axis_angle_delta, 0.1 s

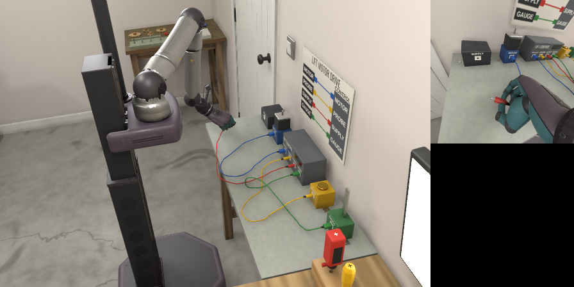R 383 290 45, 25 33 -91, 80 -60 0, 1, tips 18 35 105, 19 57 107, 7 44 63, -10 42 56, -22 41 51. Base. Camera 83 -1287 1044, 12 82 -56, 98 -19 -7

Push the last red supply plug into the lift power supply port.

position: 3.3 0.9 1.1; rotation: -0.02 0.04 -1.00 13.5; gripper: 0.0; thumb: 0.0 0.6 -0.3; index: 0.1 -0.7 -0.4; middle: 0.0 0.0 0.0; ring: 0.0 0.0 0.0; little: 0.1 -0.1 0.1
base: 0.0 0.0 0.0
